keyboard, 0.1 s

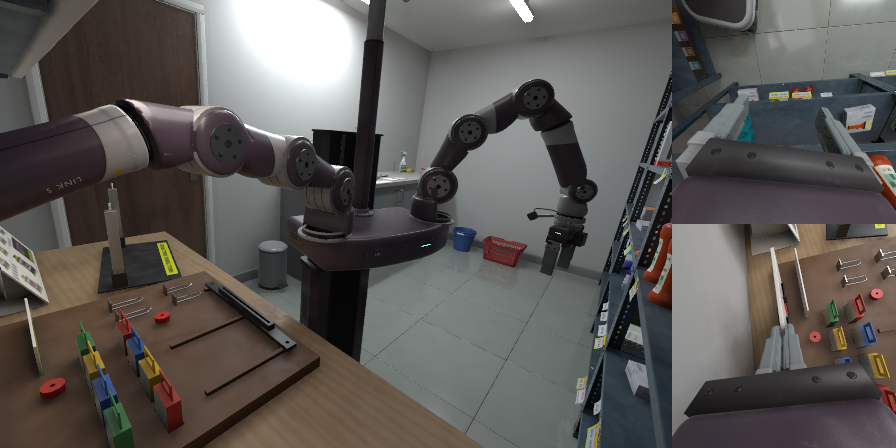R -436 234 311, -52 71 48, 68 1 73, 6. L 653 314 799, 0 100 0, 84 0 54, 94. Base. Camera 438, 2 28 96, 100 -7 0

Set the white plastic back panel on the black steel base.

R> d5 r15 w6 k3 j3 x6
